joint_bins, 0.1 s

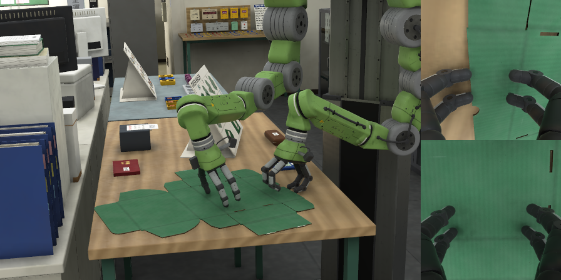R joints -3 6 62 28 131 147 62, 500 -133 23, -27 15 -95, 45 90 1, 100, tips 18 -58 147, 18 58 147, -18 55 147, -18 -61 146. L joints -42 -20 29 108 130 129 -32, 355 -28 6, 24 -12 -96, 86 -43 27, 46, tips 18 30 130, 18 -32 131, -18 -32 131, -18 30 131. Torso joints 668. Base. Camera 1746 871 605, -74 -62 -26, -63 77 -4

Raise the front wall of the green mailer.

128 128 128 128 128 128 128 202 128 128 128 128 128 128 128 130 127 128 128 128 128 129 128 128 128 127 128 62 128 128 128 128 128 128 128 129 128 128 128 128 128 128 128 128
